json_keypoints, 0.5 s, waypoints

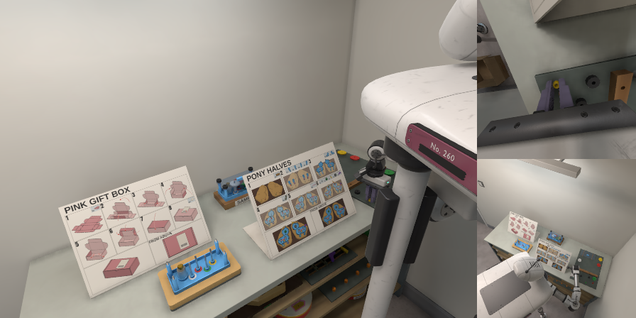R 619 -78 22, 0 0 -100, 84 54 0, 12. Base. Camera -270 436 730, 89 2 -46, -3 -100 -9
{"arm": {"points": [619.5, -77.1, 141.9, 605.8, -86.0, 21.9, 632.4, -69.1, 21.8]}, "base": [0.0, 0.0, 0.000]}

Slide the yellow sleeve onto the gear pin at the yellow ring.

{"arm": {"points": [620.4, -77.4, 160.4, 611.6, -83.1, 40.5, 628.5, -72.4, 40.4]}}
